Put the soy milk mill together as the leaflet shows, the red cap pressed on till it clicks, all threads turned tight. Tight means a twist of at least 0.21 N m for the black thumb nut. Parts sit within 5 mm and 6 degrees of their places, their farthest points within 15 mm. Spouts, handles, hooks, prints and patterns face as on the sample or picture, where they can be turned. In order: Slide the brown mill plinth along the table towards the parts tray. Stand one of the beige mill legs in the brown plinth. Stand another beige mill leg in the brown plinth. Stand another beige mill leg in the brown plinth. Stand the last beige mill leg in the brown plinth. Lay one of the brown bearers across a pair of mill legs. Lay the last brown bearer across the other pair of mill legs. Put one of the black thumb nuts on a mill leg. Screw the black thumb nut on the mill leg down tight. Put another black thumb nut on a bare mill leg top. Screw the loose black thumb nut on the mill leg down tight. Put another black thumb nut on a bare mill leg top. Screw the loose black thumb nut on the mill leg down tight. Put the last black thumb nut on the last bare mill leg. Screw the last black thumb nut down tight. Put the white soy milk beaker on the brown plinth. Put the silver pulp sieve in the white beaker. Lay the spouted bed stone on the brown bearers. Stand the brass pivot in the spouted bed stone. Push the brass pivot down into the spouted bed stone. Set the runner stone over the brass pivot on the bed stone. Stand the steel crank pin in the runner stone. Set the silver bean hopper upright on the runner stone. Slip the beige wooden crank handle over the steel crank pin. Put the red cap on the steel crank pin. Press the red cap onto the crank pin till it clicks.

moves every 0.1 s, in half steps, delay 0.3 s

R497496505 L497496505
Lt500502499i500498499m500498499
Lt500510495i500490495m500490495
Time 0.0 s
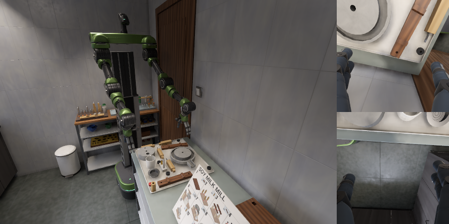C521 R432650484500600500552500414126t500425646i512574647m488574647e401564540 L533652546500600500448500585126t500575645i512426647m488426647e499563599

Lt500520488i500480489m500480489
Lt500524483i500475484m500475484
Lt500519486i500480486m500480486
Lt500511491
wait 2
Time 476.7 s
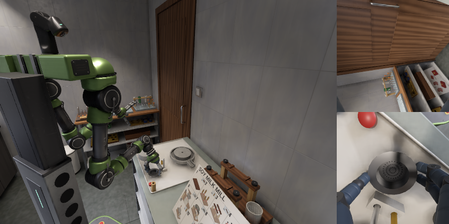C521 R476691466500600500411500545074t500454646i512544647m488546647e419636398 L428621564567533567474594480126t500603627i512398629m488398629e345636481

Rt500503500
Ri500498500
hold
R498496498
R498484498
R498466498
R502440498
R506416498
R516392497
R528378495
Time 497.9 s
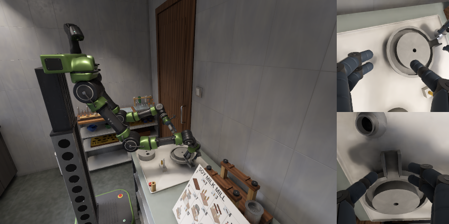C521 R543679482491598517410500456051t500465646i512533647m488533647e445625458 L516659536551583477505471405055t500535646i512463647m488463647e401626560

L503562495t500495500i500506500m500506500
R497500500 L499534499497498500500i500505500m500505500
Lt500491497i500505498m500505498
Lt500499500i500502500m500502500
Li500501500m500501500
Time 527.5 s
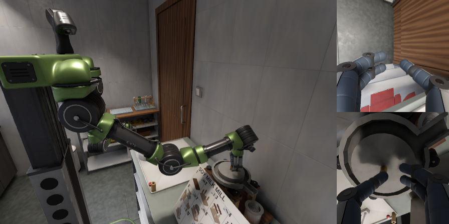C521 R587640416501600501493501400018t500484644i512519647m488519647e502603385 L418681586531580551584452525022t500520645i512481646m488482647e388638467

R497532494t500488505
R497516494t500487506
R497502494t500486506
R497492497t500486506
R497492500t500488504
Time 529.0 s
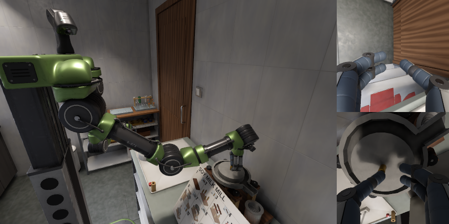C521 R587638415500600500493500400023t500479646i512519647m488519647e503603385 L418681586531580551584452525022t500520645i512481646m488482647e388638467

R499410499t500475500i500526500m500526500
R499412499t500473500i500528500m500528500
R499426499t500478499i500523499m500523499
R497448500t500486499i500514499
R497470500
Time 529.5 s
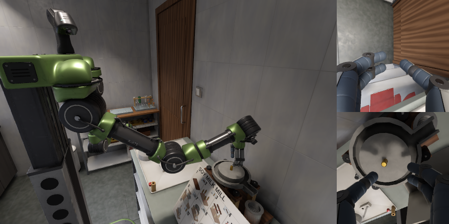C521 R587625415500600500493500400065t500458646i512541647m488540647e506599386 L418681586531580551584452525022t500520645i512481646m488482647e388638467

hold
hold
hold
hold
B497504494
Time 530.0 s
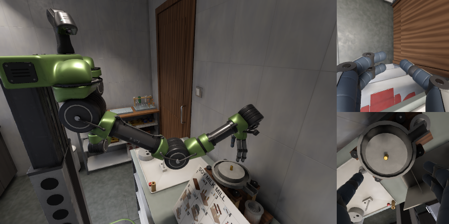C521 R587616415500600500493500400101t500440645i512559647m488559646e508596386 L418681586531580551584452525022t500520645i512481646m488482647e388638467

B493512483
B488522469
B484531457
B479540446
B476547437
B473552429
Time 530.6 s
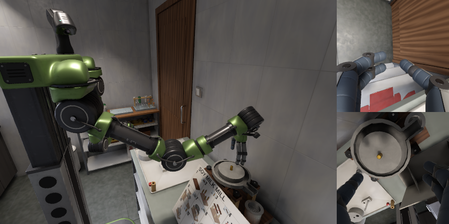C521 R582616407499600501487500401101t500440645i512559647m488559646e498596383 L423681587533580550586452520022t500520645i512481646m488482647e385638472

B472555423
B471558419
B472559418
R499498502 B472559420
B472556423
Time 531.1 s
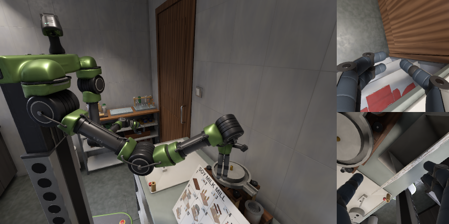C521 R552616382500600501464500407101t500440645i512559647m488559646e465596378 L442681595545580540588452499022t500520645i512481646m488482647e378638493

B473552428
B476547435
B480540445
B483532455
B487523467
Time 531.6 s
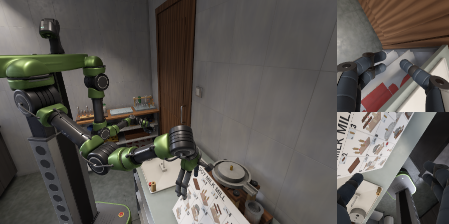C521 R514616363500600500440500420101t500440645i512559647m488559646e429596381 L465681597554580526584452475022t500520645i512481646m488482647e376638515

B492514480
hold
hold
hold
hold
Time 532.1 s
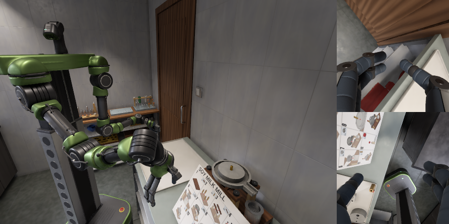C521 R495615357500600500430500428101t500440645i512559647m488559646e416596385 L476681596556580519580452465022t500520645i512481646m488482647e377638524

hold
hold
hold
hold
hold
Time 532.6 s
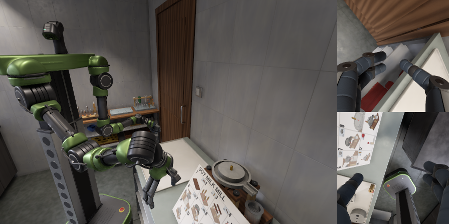C521 R495616356500600501430500428101t500440645i512559647m488559646e416596385 L476681595557580520580452465022t500520645i512481646m488482647e377638524

hold
hold
hold
hold
E508500
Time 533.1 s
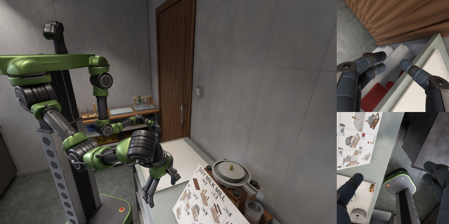C521 R495616357500600501430500428101t500440645i512559647m488559646e416596385 L476681596556580519580452465022t500520645i512481646m488482647e377638524

E528498
E558496
E591494
E620493
E644491
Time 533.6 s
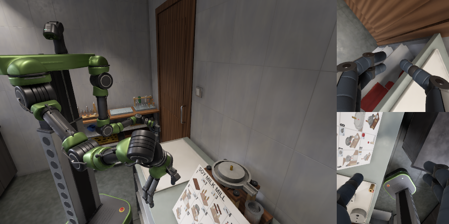C521 R495616357500600501430500428101t500440645i512559647m488559646e416596385 L476681596557580519580452465022t500520645i512481646m488482647e377638524

E660490
E668490
E666490
E655491
E635492
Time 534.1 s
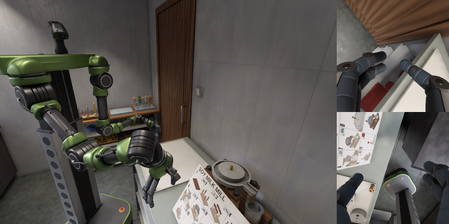C521 R495616357500600501430500428101t500440645i512559647m488559646e416596385 L476681596557580519580452465022t500520645i512481646m488482647e377638524

E608493
E576495
hold
hold
hold
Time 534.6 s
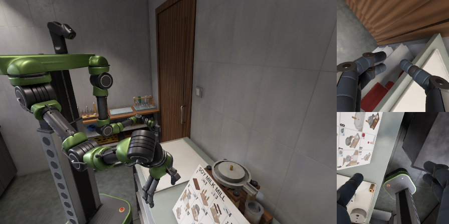C521 R495616357500600501430500428101t500440645i512559647m488559646e416596385 L476681596557580519580452465022t500520645i512481646m488482647e377638524

hold
hold
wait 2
R507502511494492499500
R516506520490484497500
R530514538480470496500
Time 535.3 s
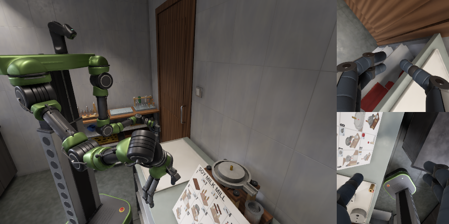C521 R495616357500600501430500428101t500440645i512559647m488559646e416596385 L476681596557580519580452465022t500520645i512481646m488482647e377638524

R540518553474460495500
R552522571468448494500
R557522579467440492500
R558522588465436492500
R555520593465434492500
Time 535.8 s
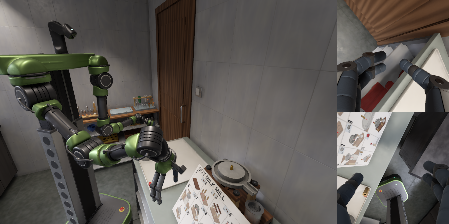C521 R502619364504599487448491415101t500440645i512559647m488559646e420596392 L476681596556580519580452465022t500520645i512481646m488482647e377638524

R551518597467434492500
R548518600469434492500
R544516604470432494500
R541518610470432494500
R535518613472432495500
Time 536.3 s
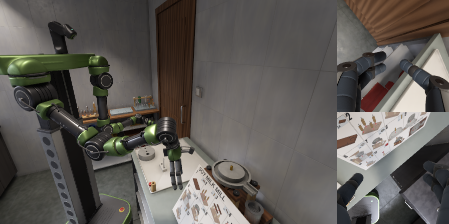C521 R515624384521592468491469405101t500440645i512559647m488559646e424598406 L476681596556580519580452465022t500520645i512481646m488482647e377638524

R530520616474432495500
R524520620474430497500
R519520623476430499500
R513522626476430499500
R507524628478430499500
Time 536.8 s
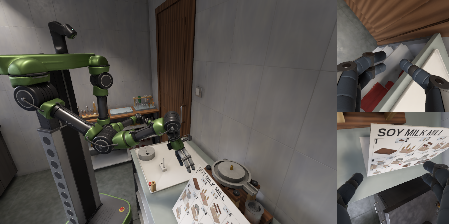C521 R524628411543584466540449424101t500440645i512559647m488559646e425600420 L476681596556580519580452465022t500520645i512481646m488482647e377638524

R501526629478430499500
R495528628478430501500
R487530627480430502500
R481532627479430504500
R473534626479430504500
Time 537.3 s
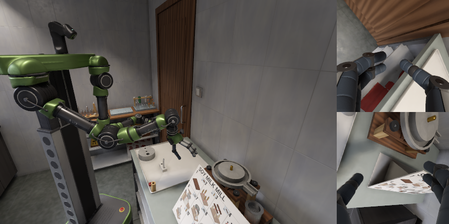C521 R526633436557579477568439459101t500440645i512559647m488559646e423602434 L476681596556580519580452465022t500520645i512481646m488482647e377638524

R467536625479430506500
R459538622481432506500
R453540619481432508500
R446540616481432508500
R442542614481432510500
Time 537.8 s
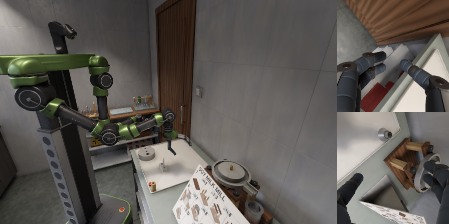C521 R521641464561579497579439508101t500440645i512559647m488559646e419605445 L476681596556580519580452465022t500520645i512481646m488482647e377638524

R435544609481432510500
R431546605480432512500
R424546600478432512500
R418546595478432513500
R413548590478432515500
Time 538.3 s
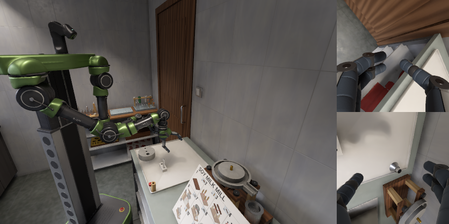C521 R509651489553584514567449554101t500440645i512559647m488559646e413607455 L476681596556580519580452465022t500520645i512481646m488482647e377638524

R409550586478432515500
R406550579476432515500
R401550573476434517500
R400548564474434517500
R399548556474434519500
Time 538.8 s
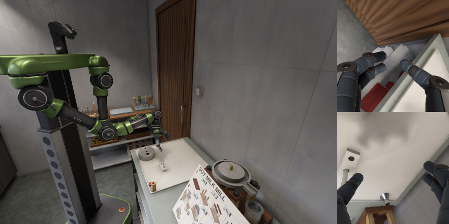C521 R490662508534592521534467588101t500440645i512559647m488559646e405610464 L476681596556580519580452465022t500520645i512481646m488482647e377638524

R398546548474434519500
R398544542472436519500
R403538535474440519500
R414532526476448517500
R434524516480460514500
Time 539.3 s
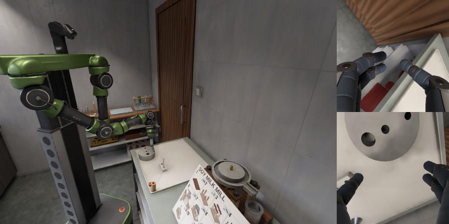C521 R468672521511599513490488599101t500440645i512559647m488559646e397612472 L476681596556580519580452465022t500520645i512481646m488482647e377638524

R454516511487472508500
R475508505
R488502501498494502500
hold
hold
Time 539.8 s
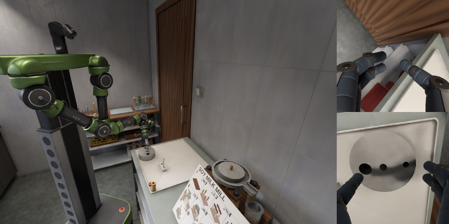C521 R455678525500600501463499593101t500440645i512559647m488559646e392613476 L476681596556580519580452465022t500520645i512481646m488482647e377638524

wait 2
R500512500
R500528500498500500500
R500546500
R498554500
R498550500
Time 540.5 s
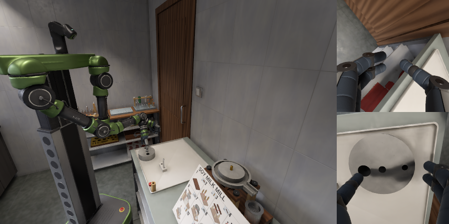C521 R455679525500600501462499593101t500440645i512559647m488559646e392612476 L476681596556580519580452465022t500520645i512481646m488482647e377638524

R498540500
R496522498
R498508498
hold
Rt500505500i500496500m500495500
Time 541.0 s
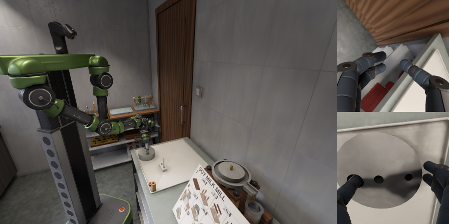C521 R455689525499600499462500593101t500440645i512559647m488559646e394609479 L476681596556580519580452465022t500520645i512481646m488482647e377638524

Rt500513500i500488500m500487500
Rt500513500i500488500
Rt500511500i500488500m500489500
R496498500t500511501i500494501m500493501
Rt500527498i500482500m500481500
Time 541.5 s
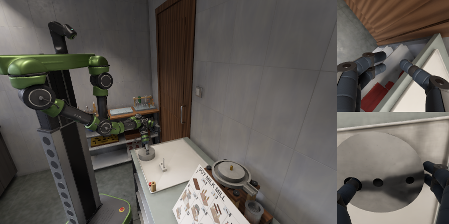C521 R455690525500600500462500593089t500446645i512552647m488552646e394609479 L476681596556580519580452465022t500520645i512481646m488482647e377638524

Rt500542492i500470497m500469497
Rt500543492i500469497m500467497
Rt500544490i500466495m500465495
Ri500466496
Rt500543491
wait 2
R496488502
R500476500
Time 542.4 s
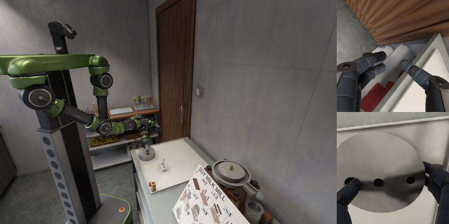C521 R455690524500600500462500593084t500449645i512551647m488551646e394609478 L476681596556580519580452465022t500520645i512481646m488482647e377638524

R513460495502500498500
R533442490504500497500
R559424479507500493500
R575404467507500493500
R588396458507502491500
R592392453507502491500
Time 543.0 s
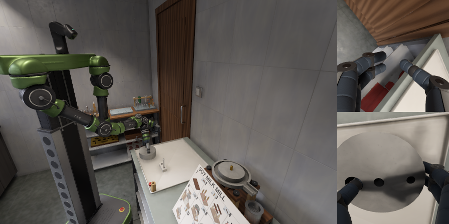C521 R460684523500600502462498593084t500449645i512551647m488551646e395611476 L476681596556580519580452465022t500520645i512481646m488482647e377638524

R591400448507502491500
R590402442505500491500
R588404438505500491500
R585404434503502490500
R581406429503502490500
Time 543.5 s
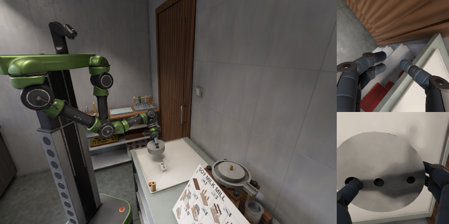C521 R479664514505599509463493593084t500449645i512551647m488551646e402609470 L476681596556580519580452465022t500520645i512481646m488482647e377638524

R578408425501504490500
R576408421501504488500
R573410416499504490500
R569410412499504490500
R566412407497504490500
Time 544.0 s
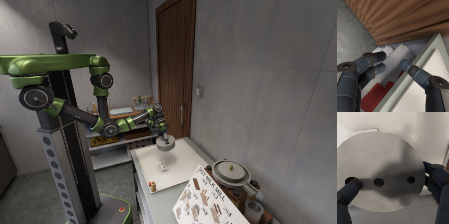C521 R500645497512598513464493593084t500449645i512551647m488551646e411604464 L476681596556580519580452465022t500520645i512481646m488482647e377638524

R560414400497504490500
R557416398497506492500
R551420393497506494500
R548422389495508493500
R542428384495508493500
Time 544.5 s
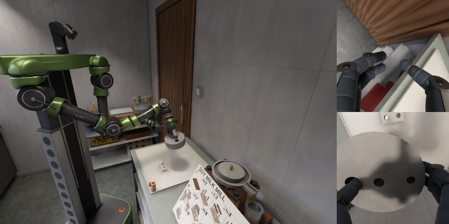C521 R513631479518598512467495594084t500449645i512551647m488551646e420599457 L476681596556580519580452465022t500520645i512481646m488482647e377638524

R536428381495508495500
R529432379495510495500
R523434376492510497500
R517440373492512497500
R512442370492512499500
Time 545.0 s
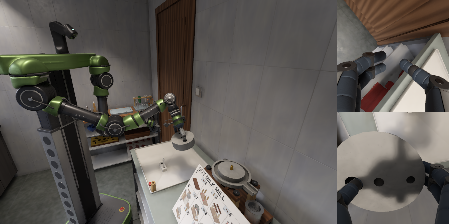C521 R523617454521597509472497596084t500449645i512551647m488551646e427593447 L476681596556580519580452465022t500520645i512481646m488482647e377638524

R504448368494514501500
R498452367494514501500
R490456366494516503500
R484460367494516503500
R476462366493516505500
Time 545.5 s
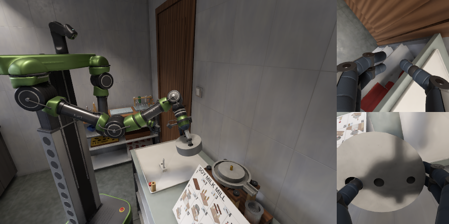C521 R527607424521598503482501598084t500449645i512551647m488551646e432588435 L476681596556580519580452465022t500520645i512481646m488482647e377638524

R470466365495516505500
R462470366495518507500
R455474368497520508500
R447478371497520508500
R441480374497520510500
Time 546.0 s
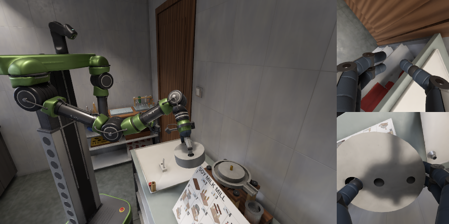C521 R523603398517599499493502600084t500449645i512551647m488551646e434586421 L476681596556580519580452465022t500520645i512481646m488482647e377638524

R434484377499520510500
R430486381501520510500
R425488384501522510500
R421490390503522512500
R421490402503520510500
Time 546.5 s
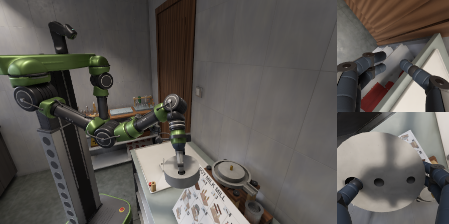C521 R511602370509600498508502600084t500449645i512551647m488551646e432585407 L476681596556580519580452465022t500520645i512481646m488482647e377638524

R426492415503518510500
R441490437501514506500
R457490459499510506500
R474488481
R487488494498502502500
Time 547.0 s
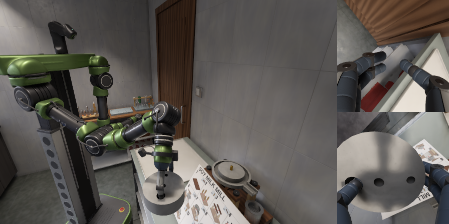C521 R496602349501600501522499598084t500449645i512551647m488551647e427586395 L476681595556580520580452465022t500520645i512481646m488482647e377638524

hold
hold
hold
hold
R495484505496500500500
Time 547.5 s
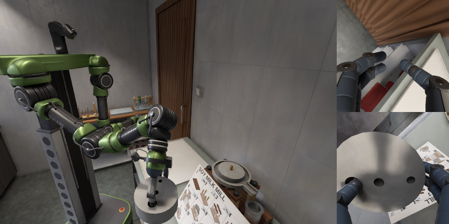C521 R493603346500600501524499597084t500449645i512551647m488551646e426587393 L476681596556580520580452465022t500520645i512481646m488482647e377638524

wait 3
R496486503
hold
hold
B501498503
B505492511
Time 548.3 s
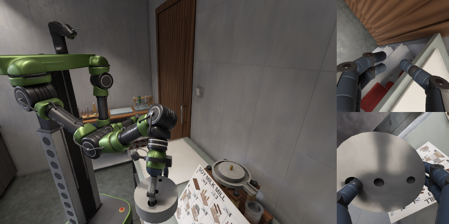C521 R493602346500600501524499597084t500449645i512551647m488551646e426587394 L476681596556580520580452465022t500520645i512481646m488482647e377638524

B511483524
B517473537
B523464549
B529457559
R497490495498500502500 B533452568
B536448575
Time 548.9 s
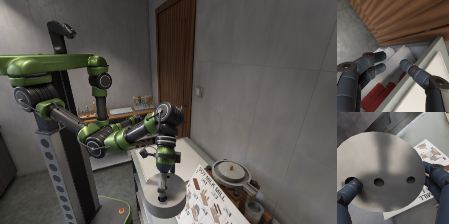C521 R508602351500600500515500599084t500449645i512551647m488551646e438587390 L468682597554580525583452473022t500520645i512481646m488482647e376638515

B538445579
B540443581
B540443581
B539445579
B536448574
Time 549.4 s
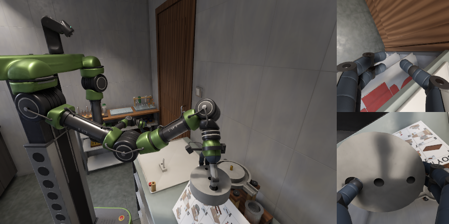C521 R546602364500600500491500600084t500449645i512551647m488551646e471587387 L449681594547580537587452493022t500520645i512481646m488482647e379638491

B533453567
B528459559
B523466549
B516474537
B511483524
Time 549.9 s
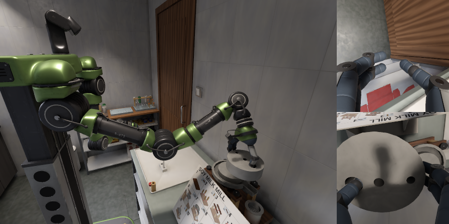C521 R583603389499600500465500594084t500449645i512551647m488551646e503587393 L429681586536580548586452516022t500520645i512481646m488482647e387638470

B505492511
hold
hold
hold
hold
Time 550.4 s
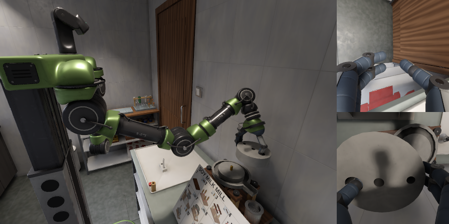C521 R594603402499600500456500590084t500449645i512551647m488551646e512587396 L421681583531580551584452524022t500520645i512481646m488482647e391638464

hold
R499478499
R494466500
R490460507
R485470517
